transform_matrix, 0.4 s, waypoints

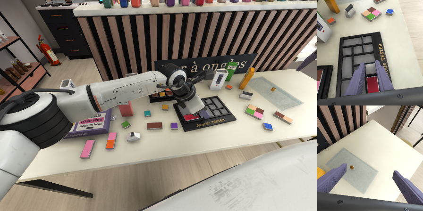R 283 -741 181, 26 -56 -79, -91 -42 0, 128. L 371 -320 37, -8 -61 -79, -99 12 0, 28. Base. Camera 143 -28 433, 62 -24 -74, -35 -94 0
right matrix: 0.336 -0.905 0.260 0.283 -0.713 -0.424 -0.558 -0.741 0.615 0.002 -0.788 0.181; gripper: 0.128
left matrix: -0.095 -0.992 -0.078 0.371 -0.782 0.123 -0.611 -0.320 0.616 0.003 -0.787 0.037; gripper: 0.028
base: 0.000 0.000 0.000

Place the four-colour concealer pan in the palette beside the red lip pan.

left matrix: -0.095 -0.992 -0.078 0.371 -0.782 0.123 -0.611 -0.320 0.616 0.003 -0.787 0.036; gripper: 0.043
